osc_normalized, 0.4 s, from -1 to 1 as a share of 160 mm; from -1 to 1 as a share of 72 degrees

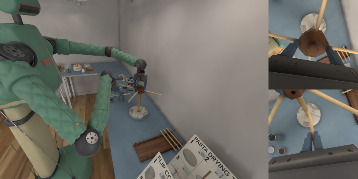R 644 -57 267, 52 2 -85, 4 -100 0, 9. L 818 -16 294, 0 0 -100, 78 -63 0, 83. Base. Camera 534 -930 789, 22 85 -48, 97 -23 3

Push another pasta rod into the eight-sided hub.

[0.203, 0.151, 0.068, 0.001, -0.010, 0.041, 1.00, 0.000, 0.000, -0.014, 0.000, 0.000, 0.000, -0.33, 0.000, 0.000, 0.000]
